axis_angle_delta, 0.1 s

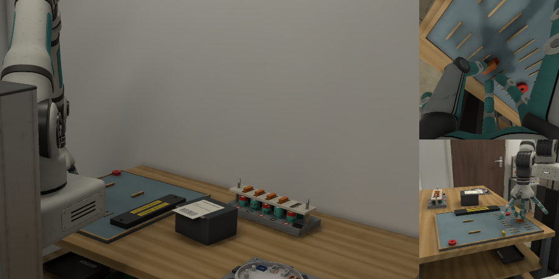R 449 269 45, 0 0 -100, -21 -98 0, 24, tips 0 -20 147, 112 -36 129, 11 17 147, -12 16 147, -112 -37 129. Base. Camera -782 -792 644, 87 43 -26, 45 -89 4

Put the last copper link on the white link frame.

position: 0.1 -0.1 -1.1; rotation: 0.15 -0.27 0.95 0.2; thumb: 0.0 0.0 0.0; index: 0.0 0.0 0.0; middle: 0.0 0.0 0.0; ring: 0.0 0.0 0.0; little: 0.0 0.0 0.0
base: 0.0 0.0 0.0
